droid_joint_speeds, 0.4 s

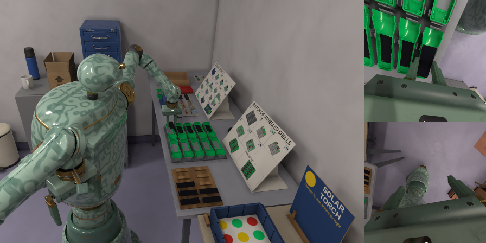R joints 118 93 -62 139 -127 164 -173, 237 -363 317, 1 1 -100, -43 -90 -1, 110. L joints 39 119 -66 125 109 -58 -35, 248 514 78, 1 0 -100, -88 -47 -1, 31. Torso joints 296. Base. Camera 601 -789 895, -19 84 -51, 97 25 6

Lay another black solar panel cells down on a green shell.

[0.00, 0.00, 0.00, 0.00, 0.00, 0.00, 0.00, 0.00, 0.01, -0.01, -0.09, -0.05, -0.04, 0.06, -0.16, 0.77, 0.000, 0.000, 0.000, 0.000]
